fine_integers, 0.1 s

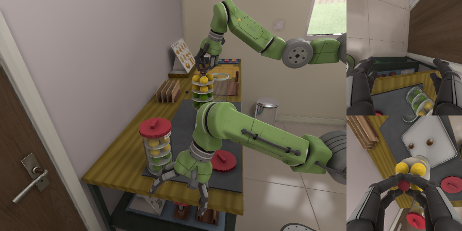R 712 -53 358, 38 -3 -92, -92 11 -38, 0, tips 19 -8 146, 18 5 143, -18 9 144, -18 -10 144. L 503 472 173, 30 30 -91, 85 35 39, 125, tips 19 71 147, 18 -71 147, -18 -70 147, -18 70 147. Base. Camera 273 744 632, 55 -67 -50, -80 -59 -8
71224,-5325,35819,-18879,21233,-4100,0,1892,-753,14601,1842,454,14317,-1842,851,14377,-1842,-978,14408,50297,47216,17295,16218,25039,6458,12522,1867,7056,14674,1842,-7066,14653,-1842,-7039,14660,-1842,7048,14656,0,0,0

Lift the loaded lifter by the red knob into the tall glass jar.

71746,-7979,38656,-18537,21589,-4189,0,1856,-281,14402,1842,-1102,13397,-1842,-489,13764,-1842,491,13651,50242,47206,17331,16208,25031,6464,12506,1865,7000,14657,1842,-7059,14659,-1842,-7045,14654,-1842,7053,14651,-7,6,2
